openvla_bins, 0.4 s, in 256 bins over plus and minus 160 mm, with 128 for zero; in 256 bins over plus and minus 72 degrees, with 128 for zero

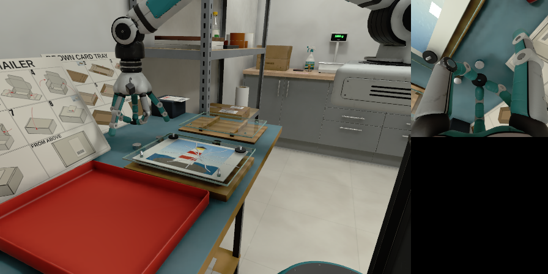R -209 -42 776, -2 94 34, -74 -24 62, 24, tips 0 -21 133, 92 -30 144, 11 16 132, -11 16 132, -94 -30 143. Base. Camera 315, 3 -94 -34

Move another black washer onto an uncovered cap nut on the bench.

128 133 131 128 129 129 14 128 128 128 126 128 128 128 128 128 128 128 128 131 129 129 128 128 128
